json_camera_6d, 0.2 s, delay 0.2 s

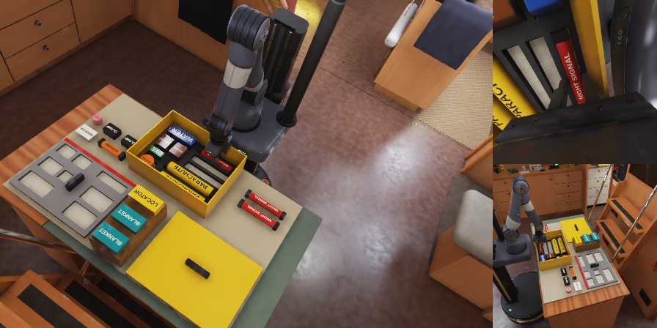R -113 -30 1380, -13 48 87, 53 -70 47, 29. Base. Camera 1191, 19 -55 -81
{"arm": {"position": [-0.113, -0.030, 1.380], "rotation": [-0.836, -0.522, 0.168, 0.533, -0.702, 0.472], "gripper": 0.029}, "base": [0.000, 0.000, 0.000]}

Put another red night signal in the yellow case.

{"arm": {"position": [-0.099, -0.072, 1.303], "rotation": [-0.837, -0.521, 0.168, 0.532, -0.701, 0.475], "gripper": 0.029}, "base": [0.000, 0.000, 0.000]}
